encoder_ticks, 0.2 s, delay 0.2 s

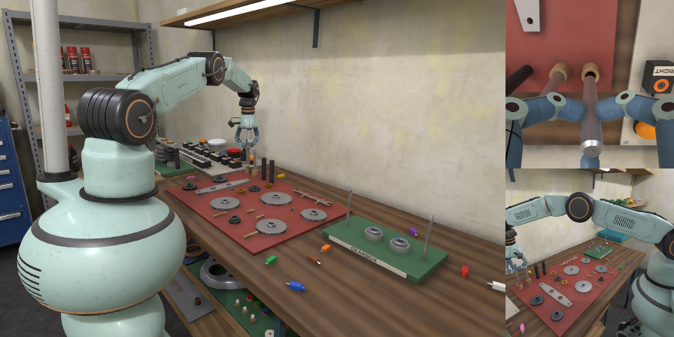R joints -15 63 41 -2 71 -30, 665 180 929, 0 0 -100, 70 71 0, 10, tips 0 -12 132, 13 7 132, -11 6 132. Torso joints 305. Base. Camera -362 -630 1246, 76 58 -30, 61 -79 1
1877,2764,2510,2029,2853,1709,10,0,-12,132,13,7,132,-11,6,132,305,0,0,2048

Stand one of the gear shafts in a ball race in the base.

1901,2650,2570,2032,2908,1683,21,0,12,109,-18,-11,94,20,-11,92,305,0,0,2048
